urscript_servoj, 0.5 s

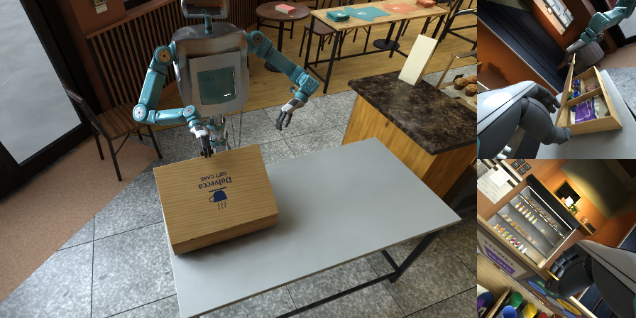R joints 28 35 -47 119 -24 -62 65, 539 -164 295, 67 0 -74, 74 0 67, 17, tips 15 31 124, 21 62 125, 4 62 125. L joints 42 45 -24 97 88 -69 -36, 507 209 332, 14 -27 -95, -45 84 -31, 45, tips 15 -17 124, 21 -77 125, 4 -77 125. Torso joints 420. Base. Camera 1446 -306 1162, -68 21 -70, 31 95 -2
servoj([0.4827, 0.6170, -0.8188, 2.0837, -0.4206, -1.0840, 1.1379]) # right
rq_move(211) # right
set_thumb([0.015, 0.031, 0.124]) # right
set_index([0.021, 0.062, 0.125]) # right
set_middle([0.004, 0.062, 0.125]) # right
servoj([0.7386, 0.7793, -0.4266, 1.6992, 1.5444, -1.2107, -0.6261]) # left
rq_move(136) # left
set_thumb([0.015, -0.017, 0.124]) # left
set_index([0.021, -0.077, 0.125]) # left
set_middle([0.004, -0.077, 0.125]) # left
set_torso([0.420])
set_base([0.000, 0.000, 0.0000])

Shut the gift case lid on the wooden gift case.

servoj([0.2867, 0.6192, -0.8605, 2.0199, -0.8205, -0.9602, 1.3931]) # right
rq_move(221) # right
set_thumb([0.015, 0.034, 0.124]) # right
set_index([0.021, 0.061, 0.125]) # right
set_middle([0.004, 0.063, 0.126]) # right
servoj([0.7375, 0.7787, -0.4271, 1.6978, 1.5438, -1.2098, -0.6277]) # left
rq_move(135) # left
